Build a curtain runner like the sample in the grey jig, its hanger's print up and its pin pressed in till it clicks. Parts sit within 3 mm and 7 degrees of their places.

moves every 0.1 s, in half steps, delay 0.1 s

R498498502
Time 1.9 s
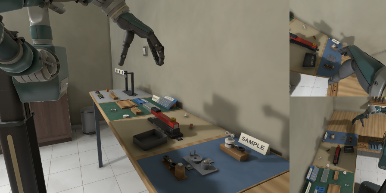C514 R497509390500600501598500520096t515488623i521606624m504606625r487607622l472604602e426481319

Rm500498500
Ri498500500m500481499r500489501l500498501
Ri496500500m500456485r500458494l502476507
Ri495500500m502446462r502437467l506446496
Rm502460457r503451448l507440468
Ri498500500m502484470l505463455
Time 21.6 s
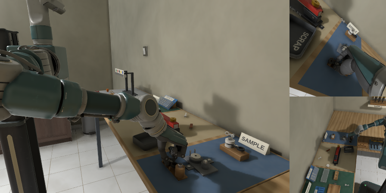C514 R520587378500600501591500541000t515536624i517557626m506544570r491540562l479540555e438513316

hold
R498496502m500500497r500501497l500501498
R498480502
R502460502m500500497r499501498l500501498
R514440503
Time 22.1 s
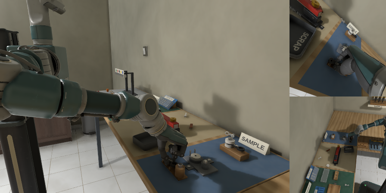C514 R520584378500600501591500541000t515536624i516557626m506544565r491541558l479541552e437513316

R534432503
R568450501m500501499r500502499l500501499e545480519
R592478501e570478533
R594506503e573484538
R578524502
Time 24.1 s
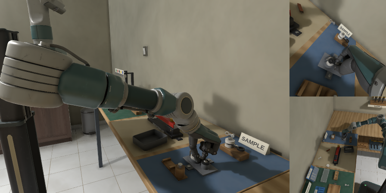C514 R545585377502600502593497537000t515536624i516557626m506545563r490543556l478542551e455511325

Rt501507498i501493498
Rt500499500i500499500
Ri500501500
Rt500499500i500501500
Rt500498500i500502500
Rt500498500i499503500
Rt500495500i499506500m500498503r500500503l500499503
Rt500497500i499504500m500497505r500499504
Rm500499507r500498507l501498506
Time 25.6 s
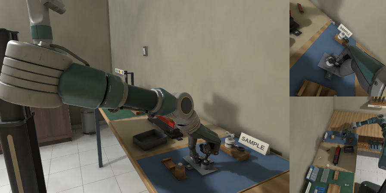C514 R545585377502600502593497537009t514529624i515564625m507542573r490541565l478540558e455511325

Rm500501502r500499501
Rl501500501
R498490502
R498472502
R498448502l500499501
R498428502
R495418510
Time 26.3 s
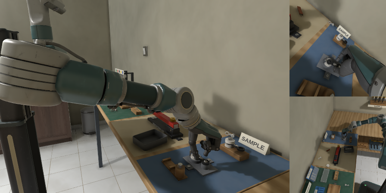C514 R545579377502600502593497537010t514529624i515565625m507543574r490540566l479539559e454510324

R494418524
R490434547t501494500i500506500e511478509
R484462579t501489500i500511500e525478518
R481484599e536480527
R478494607t500494500
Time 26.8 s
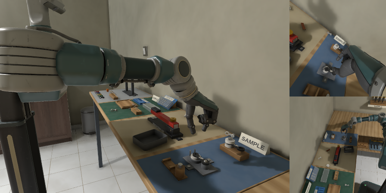C514 R543562386502600502593497537018t515524625i515570625m507543574r490540566l479539560e455505325

R478496609
R476500610500498500500
R478498611
R478498609
R478498609e553484564
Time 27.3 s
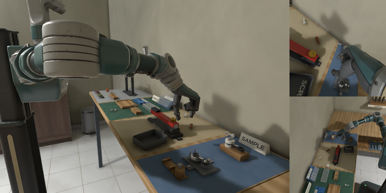C514 R537561418501600502593498538027t515518625i515575625m507543574r490540566l479539560e471501340

R476498610500498500500
R478498611
R478500609
R478498609
R478498609498498500500
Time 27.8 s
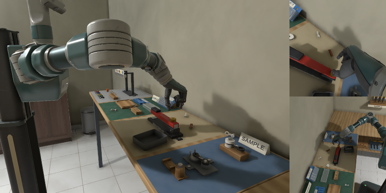C514 R533561443501600502592498539027t515518625i515575625m507543574r490540566l479539560e482498355

R476498608e533490593
R476498608
R478498609
R478498609
R478500607500498500500
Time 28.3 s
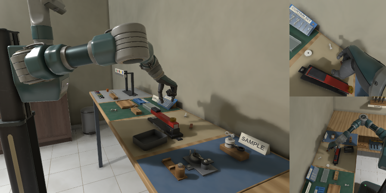C514 R527561472501600500592499539027t515518625i515575625m507543574r490540566l479539560e491497381

R476502606
R479524593
R485554567
R491578537
R495584514
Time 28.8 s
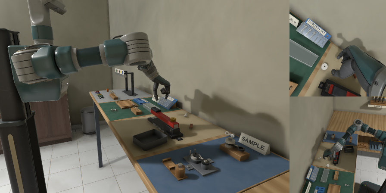C514 R523567496500600500592500540027t515518625i515575625m507543574r490540566l479539560e492501404

R498572502
R498552498
R498530500
R498514500
hold
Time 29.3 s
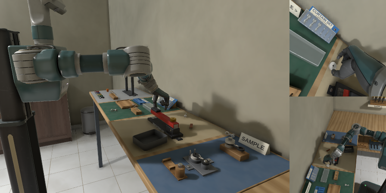C514 R523583498500600501592500540027t515518625i515575625m507543574r490540566l479539560e493510408

hold
hold
hold
R496510500
R496522498
R496526498500498500500
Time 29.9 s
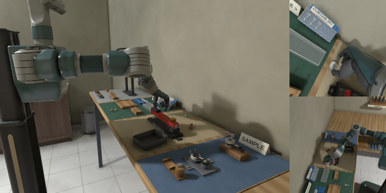C514 R522585498500600500592500540027t515518625i515575625m507543574r490540566l479539560e493511408

R498520500
R498512500
hold
Rt500506500i500496500
hold
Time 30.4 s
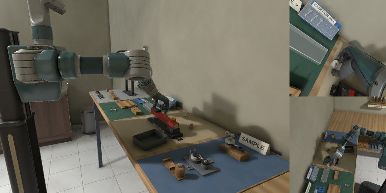C514 R522588497500600501591499541026t515518624i515575625m507543574r490540566l479539560e493513408

Ri500496500
Rt500506499i500496500
Ri500496500
Rt500506500i500496500
Ri500496500
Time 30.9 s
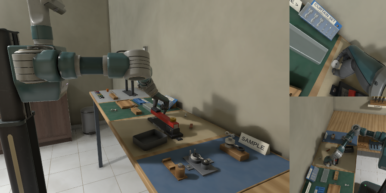C514 R522588497500600501591500541019t515522624i515568625m507543574r490540566l479539560e493513408

Ri500496500
Rt500507499i500496500
Rt501503499i499500500
Rt501508498i501495499m500500499r500500499l500500499
Rt501513497i501490497m500500497r500500497l501500497
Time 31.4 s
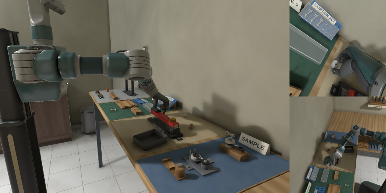C514 R522588497500600501591500541016t515523625i515566625m507543574r490540566l479539560e493513408

Rt501517496i502486496
Rt501515497m500500497r500500497l501501497
Rm500500497r500500497l501500497
Rm500500497r500500497l500500498
Rm500500497r500500497l500500498
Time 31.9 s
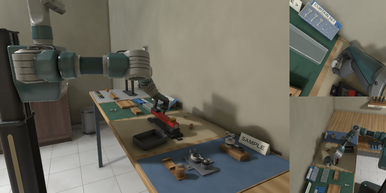C514 R522588497500600501591500541014t515525624i515565625m507544570r490540561l479539555e493513408

hold
Rm500500497r500501497l500501498
R498494500
R498476500m500500497l500501498
R498448502r499501499
R498422502
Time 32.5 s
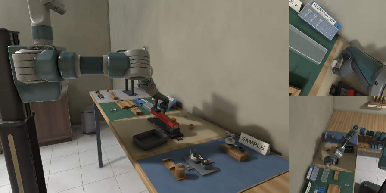C514 R522587497500600500591500541014t515526624i515565625m507544565r491541557l479540552e493512407

R498410500m500501499r499501499l500501499
R498406494
R502420472
R510442441r500502499
R515470413
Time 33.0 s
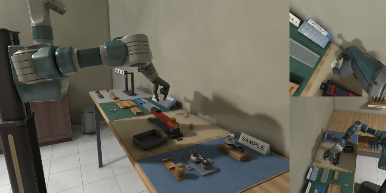C514 R523565495501600501591499541014t515526624i515565625m507545563r490542556l478542551e492500402

R518488395
R518498389
R519500387
R518498389e475496400
R518498389
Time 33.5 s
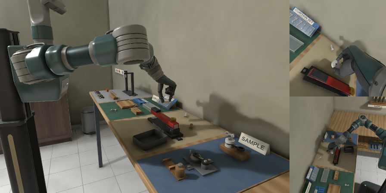C514 R528561465501600501591499541014t515526624i515565625m507545563r490543556l478542551e488497371

R518498389
R518502389498502502500
R518498389
R518498389
R518498389
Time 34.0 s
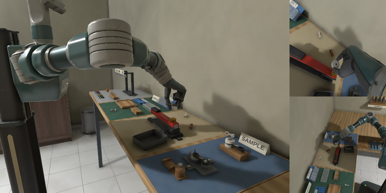C514 R533561435500600501592500540014t515526624i515565625m507545563r490543556l478542551e477499347

R518500389e443508428
R518498389e443506436
R518498389
R518498389
R518498389
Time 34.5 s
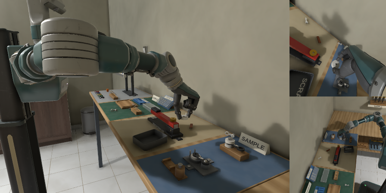C514 R538561408500600501592499540014t515526624i515565625m507545563r490543556l478542551e465501333

R518510395
R515532409
R509556436
R502574470
R498572494e508512505
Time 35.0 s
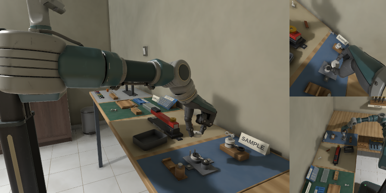C514 R543567383500600501592499540014t515526624i515565625m507545563r490543556l478542551e454507325

R498558502
R498532502500500500500
R496514502
hold
hold
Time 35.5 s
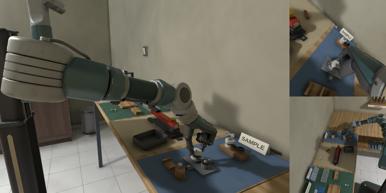C514 R543580382500600501592500540014t515526624i515565625m507545563r490543556l478542551e456509326

R496502506502498496500
R496508506502498494500
R494506504502500494500
hold
hold
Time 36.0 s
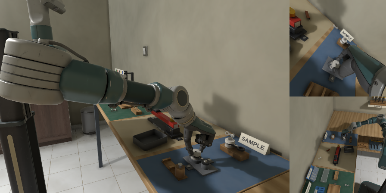C514 R542581383503600502591496541014t515526624i515565625m507545563r490543556l478542551e455510325

hold
Rt500511498i502489497
Rt500504499i501496499
Rt500499500i500501500
Ri500501500
Rt501498500i500502500
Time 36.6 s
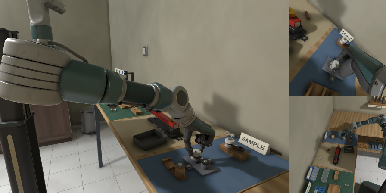C514 R542581383503600503591496541017t514524625i515566625m507545563r490543556l478542551e455510325

Rt501498500i500502500
Rt501495500i500506500m500500502r500499501l500499501
Rt500497500m500499505r500499502
Rm500498507r500498506l500499504
Rm499499507r500499504
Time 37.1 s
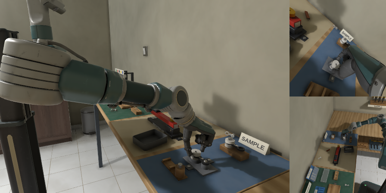C514 R542581383503600502591496541023t515520625i515572625m507544565r490542557l478541551e455510325

Rm499500505r500499507l501499506
Rm500501503r500499505
Rt500501500m500500502r500499503l501499504
Rr500500502
Rm500500501r500500501
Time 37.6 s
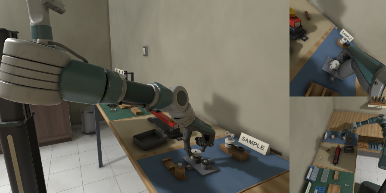C514 R542581383503600502591496541023t515520625i515573625m506543574r490540566l479539559e455510325

R498496502
R498484502
R496470500t500503500i500497500
R485456487500504502500t500505500i500495500
R470452472498510502500t500505500
R451464452498514502500t500501500i500499500
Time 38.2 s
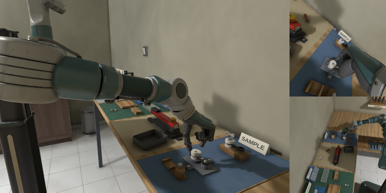C514 R541574381502600502592497539018t515524625i515570625m506543574r490540566l479539560e452509324

R441484437498518504500t500505499i500495499m500500499r500500499l500500499
R439498435500518504500t500502500i500498500m500501500r500500501l500501500
R448506444500516502500t500503499i500497499r500500499l500501500
R466516465498510502500t501508498i501492498m500500498r500500498l500500498
R485524485498504502500t500501500i500499500m500500501r500500499l500499500
